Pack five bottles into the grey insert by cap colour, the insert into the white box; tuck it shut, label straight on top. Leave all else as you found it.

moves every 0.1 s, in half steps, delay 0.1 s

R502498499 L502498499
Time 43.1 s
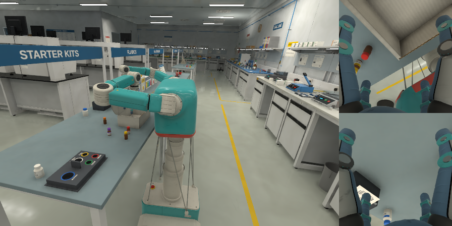C521 R406599612500600501490501401126t500427623i572500623m500572623r428500623e465555651 L443598520500600501511499599126t500573623i573500623m500427623r427500623e418557453

R502494499 L502494499
R503484500e497500500 L503484500e502486499
R503470500e497494500 L503472500e503470498
R503460500e499482498 L503462500e503460500
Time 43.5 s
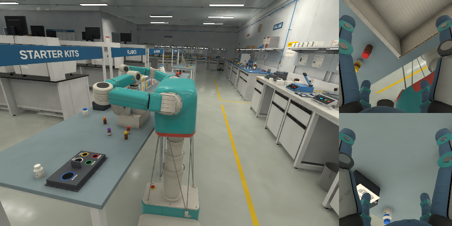C521 R406597612500600501490501401126t500427623i572500623m500572623r428500623e465555651 L443596520500600501511499599126t500573623i573500623m500427623r427500623e419556453

R502452499e498474497 L502452499e504454499
R502442499e498470497 L502444499e504448499
R503448500e498468497 L503446500e504450499
R503454500e499468498 L503452500e503456498
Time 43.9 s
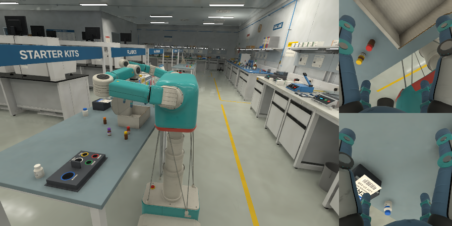C521 R406587612500600501489501401126t500427623i572500623m500572623r428500623e465550650 L444586520500600501511499599126t500573623i573500623m500427623r427500623e419545452

R502456499e499468498 L502456499e502458499
R500456500e499466498 L500458500e502458499
R500452500e499464498 L500454500e503454500
R502454499e499464498 L503454500e502456499
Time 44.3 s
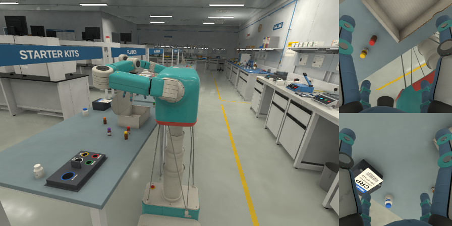C521 R406577612500600501489501401126t500427623i572500623m500572623r428500623e464543649 L443576520500600501511499599126t500573623i573500623m500427623r427500623e420535452

R502454499e499464498 L503454500e502454499
R503454500e499464498 L502454499e502454499
R503454500e500464500 L502454499e502454499
R503452500e499464498 L502452499e502454499
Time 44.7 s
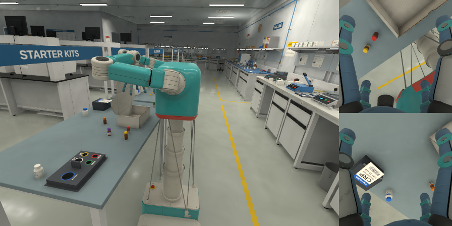C521 R406568612500600501489501401126t500427623i572500623m500572623r428500623e464535649 L443567520500600501511499599126t500573623i573500623m500427623r427500623e421525452

R502452499e498466497 L503452500e502454499
R502458499e498472497 L503458500e500460500
R502468499e499474498 L502468499e500466500
R500476500e500482500 L502478499e500474500
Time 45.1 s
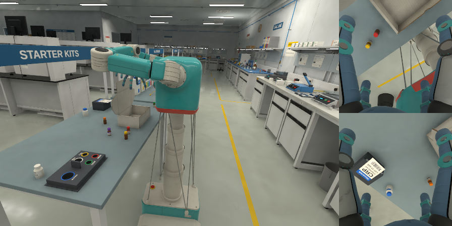C521 R406558611500600501489501401126t500427623i572500623m500572623r428500623e464527648 L444557520500600501511499599126t500573623i573500623m500427623r427500623e421516452

Re499500498 L503488500
R503496500
hold
hold
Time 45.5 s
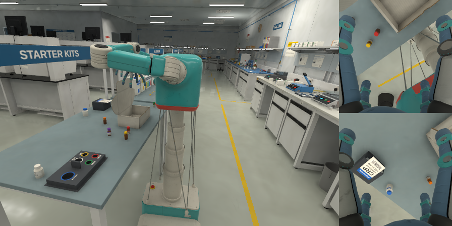C521 R406557612500600501489501401126t500427623i572500623m500572623r428500623e463526648 L444556520500600501511499599126t500573623i573500623m500427623r427500623e421512451

L502496499
hold
hold
L507496500502500496500
L514494499504500489500e499504488
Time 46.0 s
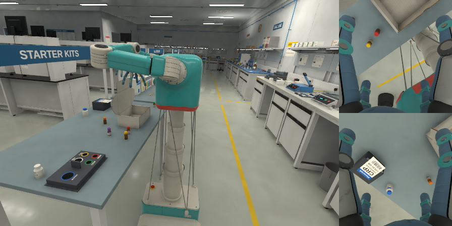C521 R406557612500600501489501401126t500427623i572500623m500572623r428500623e463526648 L443556520500600501511499599126t500573623i573500623m500427623r427500623e421512451

L521492502510500483500e500502483
L527490503511498477500e500500480
L533486501513498470500e500506473
L538484501515496466500e500508470
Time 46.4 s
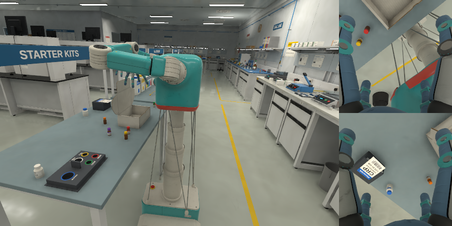C521 R406557612500600501489501401126t500427623i572500623m500572623r428500623e463526648 L448555521512599507510492599126t500573623i573500623m500427623r427500623e421512448

L543480501516494461500e501508464
L548474501518490457500e502510459
L551466502519486451500e503514458
L548456504520482446500e505512454
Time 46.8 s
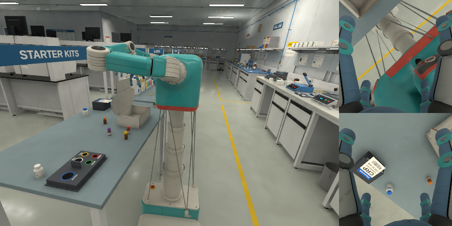C521 R406557612500600501489501401126t500427623i572500623m500572623r428500623e463526648 L457551521539590520501478598126t500573623i573500623m500427623r427500623e421514441

L542448509520478443500e507512452
L534438512522472442500e509516448
L521426515524466438500e513516443
L502418516521462435500e516510444
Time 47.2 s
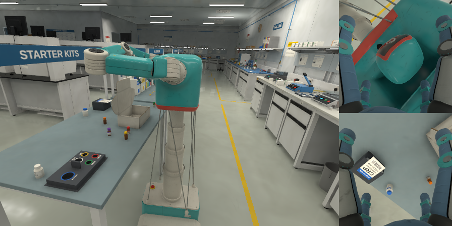C521 R406557612500600501489501401126t500427623i572500623m500572623r428500623e463526648 L467539524566563541473469591126t500573623i573500623m500427623r427500623e423517431

L480418517520456433500e518516444
L456418518517448433500e522518442
L434424514513444433500
Re501498502 L413438507510438433500e529510441
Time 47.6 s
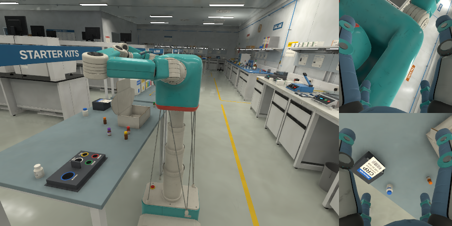C521 R406557612500600501489501401126t500427623i572500623m500572623r428500623e463525648 L462521528568520571432480571126t500573623i573500623m500427623r427500623e427519418

Re500502500 L394458499504434432500e533502441
Re501502502 L379480488498434434500e534504442
Re501500502 L368504473493430433500e537506445
L362532455486428434500e543506443
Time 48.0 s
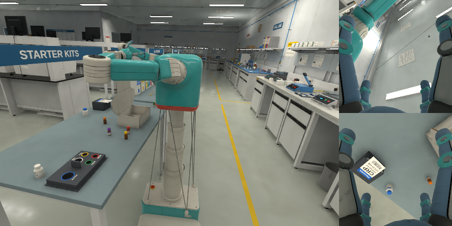C521 R406557612500600501489501401126t500427623i572500623m500572623r428500623e463525648 L439511528529491595407520530126t500573623i573500623m500427623r427500623e434521406

L363558432478426437500
L371584409471424437500e551496445
L384604384466424438500e557492443
L409616363462428439500e559488449
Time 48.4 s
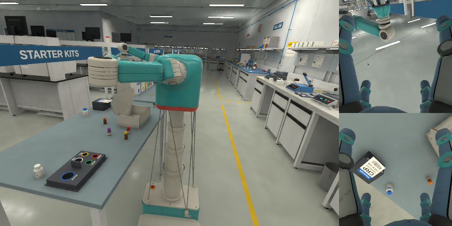C521 R406557612500600501489501401126t500427623i572500623m500572623r428500623e463525648 L407523514472506596426562475126t500573623i573500623m500427623r427500623e444521394

L438616349460434443500e561484452
L469612341457440445500e560480460
L499600341457446445500e558474467
L525590345460452445500e559474469
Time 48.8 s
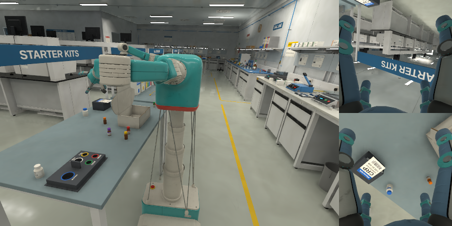C521 R406557612500600501489501401126t500427623i572500623m500572623r428500623e463525648 L392550481442550564482569430126t500573623i573500623m500427623r427500623e457517383

L546578354464458447500e555476477
L564562368466464448500e551474482
L573546384470468450500e545478487
L576532401474474455500
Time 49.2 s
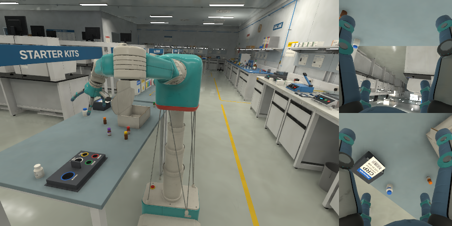C521 R406557612500600501489501401126t500427623i572500623m500572623r428500623e463525648 L401569448455585528531544416126t500573623i573500623m500427623r427500623e470511378

L577522416479478458500
L573514431483482463500
L568506444485484466500
L558502457489488471500
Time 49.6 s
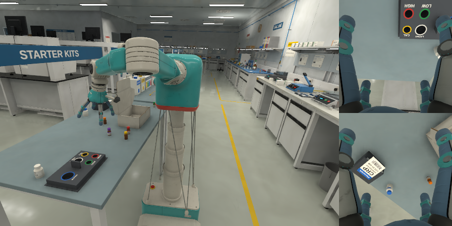C521 R406557612500600501489501401126t500427623i572500623m500572623r428500623e463525648 L420576427484599506557514419126t500573623i573500623m500427623r427500623e480506375

L546498468492492479500
L532498479494494485500
L519498489497496490500
L508498494
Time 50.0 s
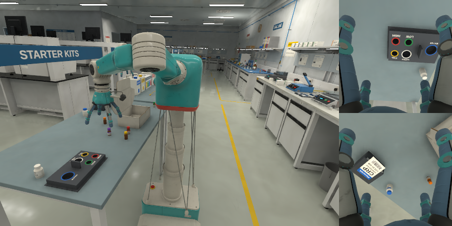C521 R406557612500600501489501401126t500427623i572500623m500572623r428500623e463525648 L429576421498600500562501422126t500573623i573500623m500427623r427500623e483504375

hold
hold
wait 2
L501496502
L501494502
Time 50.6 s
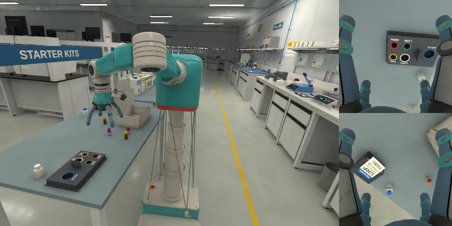C521 R406557612500600501489501401126t500427623i572500623m500572623r428500623e463525648 L430576421500600500563500422126t500573623i573500623m500427623r427500623e483504375

hold
hold
hold
L498506507500498500500t500493500i493500500m500507500r507500500
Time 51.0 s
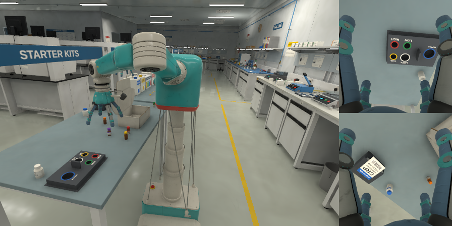C521 R406557612500600501489501401126t500427623i572500623m500572623r428500623e463525648 L430576421500600500563500422126t500573623i573500623m500427623r427500623e483504375

L492518516500494500500t500488500i488500500m500512500r512500500
L483536530500488500500t500489500i489500500m500511500r511500500
L474550542498482501500t500491500i489500500m500511500r511500500
L466562552498480501500t500494500i489500500m500511500r511500500
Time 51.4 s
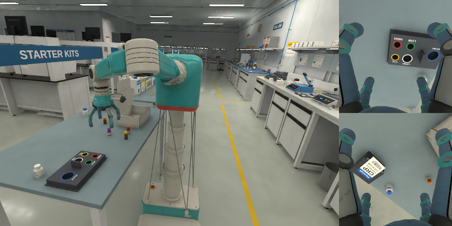C521 R406557612500600501489501401126t500427623i572500623m500572623r428500623e463525648 L427582426500600500568500427108t500561623i561500624m500439624r439500623e478508375

L464568559500478500500t500495500i489500500m500511500r511500500
L466570562500476500500t500495500i489500500m500511500r511500500
L472568566501474502500t500494500i489500500m500511500r511500500
L480564574500472503500t500492500i489500500m500511500r511500500
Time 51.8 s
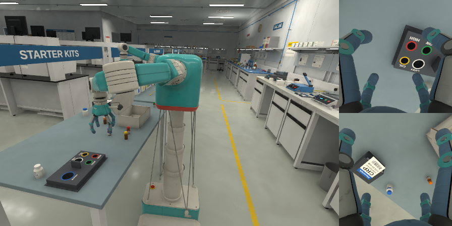C521 R406557612500600501489501401126t500427623i572500623m500572623r428500623e463525648 L419597439501600500580499440088t500554624i548500624m500452624r452500624e461523380

L494554579498470501500t500492500i488500500m500512500r512500500
L514538586500470500500t500491500i495500500m500505500r505500500
L535522588501472502500t500492500i495500500m500505500r505500500
L553504585501474502500t500492499i498500499m500502499r502500499
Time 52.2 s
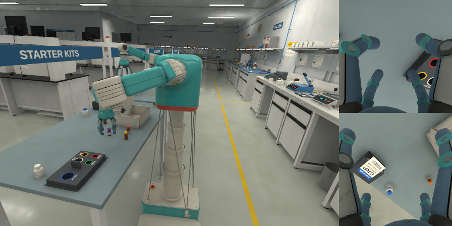C521 R406557612500600501489501401126t500427623i572500623m500572623r428500623e463525648 L419608457500600500591500458067t500543624i537500624m500463624r463500624e448537390

L563490578500474500500t500494499i486500497m500514497r514500497
L562484571500476500500t500497500i498500500m500502500r502500500
L558484562500480500500t500494499i493500498m500507498r507500498
L542488543500486500500t500497500i504500501m500496501r496500501
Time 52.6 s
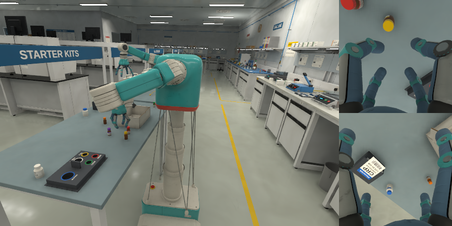C521 R406557612500600501489501401126t500427623i572500623m500572623r428500623e463525648 L431607473500600500597500475053t500536623i530500622m500470622r470500622e441545400

L526492528500492500500
L512496513
hold
hold
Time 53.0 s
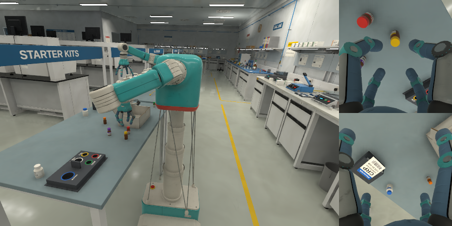C521 R406557612500600501489501401126t500427623i572500623m500572623r428500623e463525648 L436606479500600500598500480053t500534623i533500623m500467623r467500623e437548406

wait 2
L502510499t500496500i495500500m500505500r505500500
L500524500
L500540503t500496500i495500500m500505500r505500500
L500552503t500496500i496500500m500504500r504500500
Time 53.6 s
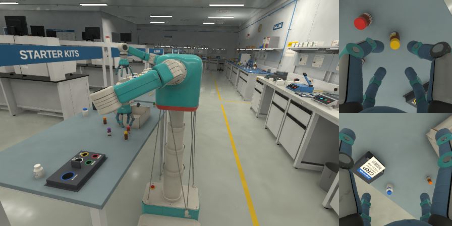C521 R406557612500600501489501401126t500427623i572500623m500572623r428500623e463525648 L436609479500600500598500480046t500530623i529500623m500471623r471500623e438550406

L501552502t500494498i491500497m500509497r509500497
L500542500t500498500i499500500m500502500r502500500
L500534500t500495499i492500498m500508498r508500498
L502526499t500501501i503500501m500497501r497500501
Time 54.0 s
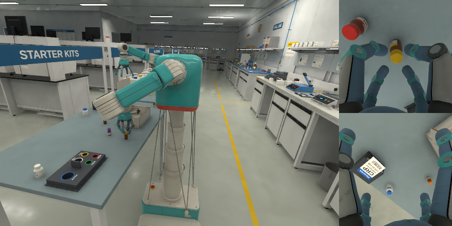C521 R406557612500600501489501401126t500427623i572500623m500572623r428500623e463525648 L435620479500600500598500480036t500526622i524500622m500476622r476500622e440556407

L503514500m500497501r497500501
hold
L502498499
hold
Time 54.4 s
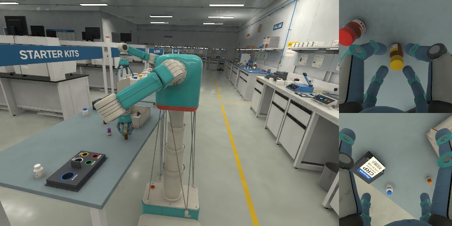C521 R406557612500600501489501401126t500427623i572500623m500572623r428500623e463525648 L436623479500600500598500480038t500526623i526500623m500474623r474500623e441558408

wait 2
Lt500496500i496500500m500505500r505500500
hold
Lt500496500i496500500m500505500r505500500
Lt500496500i496500500m500505500r505500500
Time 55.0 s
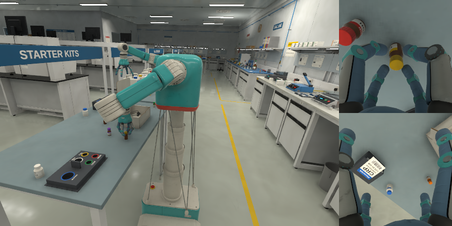C521 R406557612500600501489501401126t500427623i572500623m500572623r428500623e463525648 L436623479500600500598500480032t500523623i523500623m500478623r478500623e441558407

Lt500496500i496500500m500505500r505500500
Lt500496500i496500500m500505500r505500500
Lt500496500i496500500m500505500r505500500
Lt500496500i496500500m500505500r505500500
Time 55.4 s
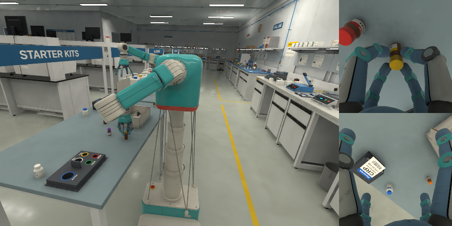C521 R406557612500600501489501401126t500427623i572500623m500572623r428500623e463525648 L436623479500600500598500480022t500518623i519500623m500483623r483500623e441558407

Lt500496500i496500500m500505500r505500500
Lt500496500i496500500m500506500r506500500
Lt500501500i495500500m500501499r501500499
Lt500497498i496500498m500506497r505500497
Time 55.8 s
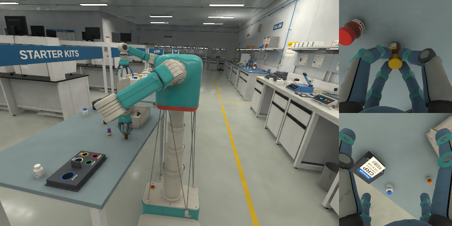C521 R406557612500600501489501401126t500427623i572500623m500572623r428500623e463525648 L436623479500600500598500480016t500515624i516500623m500486624r486500624e441558407

Lt500492496i490500495m500512494r512500494
Lt500489495i487500493m500516492r516500492
L501490502t500492496i489500494m500513493r513500493
L501478502r512500494
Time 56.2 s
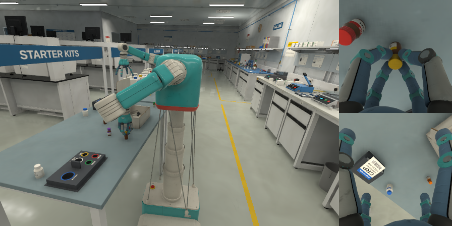C521 R406557612500600501489501401126t500427623i572500623m500572623r428500623e463525648 L436623479500600500598500480014t500514623i515500623m500487623r487500623e441558407

L500456500
L499432498
L493422490500496500500
L482430476500492500500
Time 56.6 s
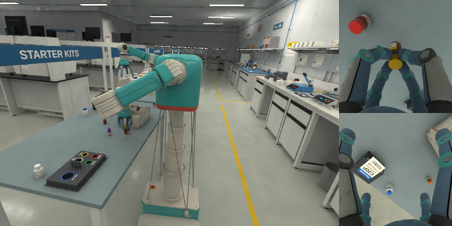C521 R406557612500600501489501401126t500427623i572500623m500572623r428500623e463525648 L435612479500600500598500481014t500515623i515500623m500487623r487500623e439554407

L471446457500484500500e510450463
L460468443500474500500e523456453
L450484433500466500500
L443494423500462500500
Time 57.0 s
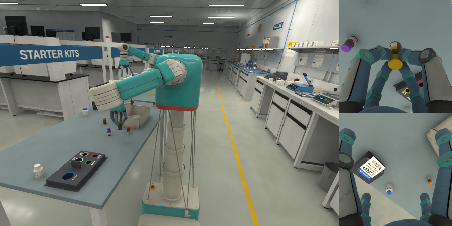C521 R406557612500600501489501401126t500427623i572500623m500572623r428500623e463525648 L428603468500600500600500496014t500515623i515500623m500487623r487500623e441544399

L439498418500462500500
L437498415498464501500
L438498416498464501500
L436498418500464500500
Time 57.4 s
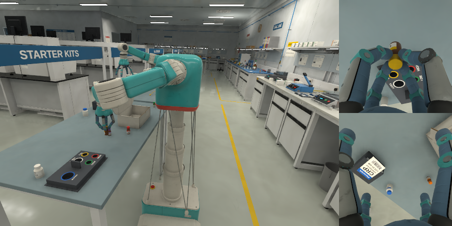C521 R406557612500600501489501401126t500427623i572500623m500572623r428500623e463525648 L414603451500600500597500524014t500515623i515500623m500487623r487500623e449538390

L438498419500464500500
L440498420498464501500
L450508430498468501500
L467528452500478500500
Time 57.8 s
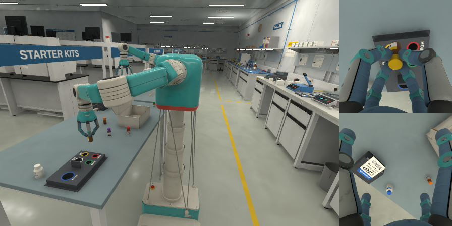C521 R406557612500600501489501401126t500427623i572500623m500572623r428500623e463525648 L401603433500600500587500549014t500515623i515500623m500487623r487500623e454535386

L480538473500488500500
L492534489
L499520498
L503506500
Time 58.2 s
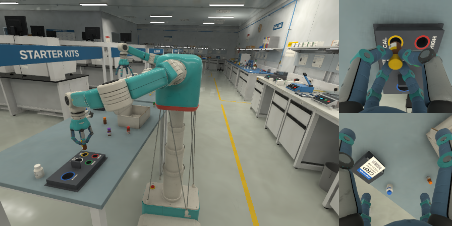C521 R406557612500600501489501401126t500427623i572500623m500572623r428500623e463525648 L397611428501600500583499556014t500515623i515500623m500487623r487500623e454538386

L503500500
L503498500
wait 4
L503496500
hold
L502496499
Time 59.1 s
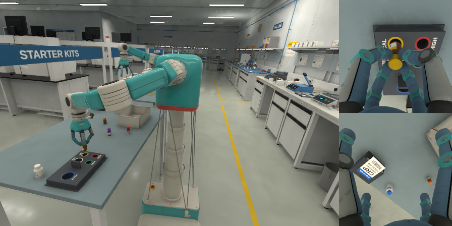C521 R406557612500600501489501401126t500427623i572500623m500572623r428500623e463525648 L397611428501600500583500556014t500515623i515500623m500487623r487500623e454539386

hold
L502498499
L502502499
L502506496
L501508494i490501495m499512494r512501494
L501508494i490501495r512501494
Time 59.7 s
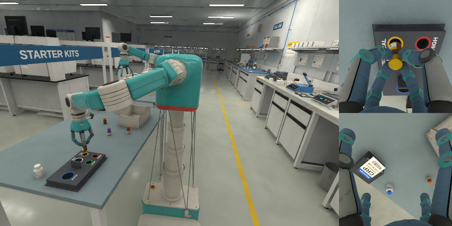C521 R406557612500600501489501401126t500427623i572500623m500572623r428500623e463525648 L397612427501600500583500556014t500515623i515500623m500487623r487500623e454539386

L500508497i490501495m499512494r512501494
L500508497i490501495m499512494r512501494
L500508497i490501495m499512494r512501494
L502508499i490501495m499512494r512501494e498498501
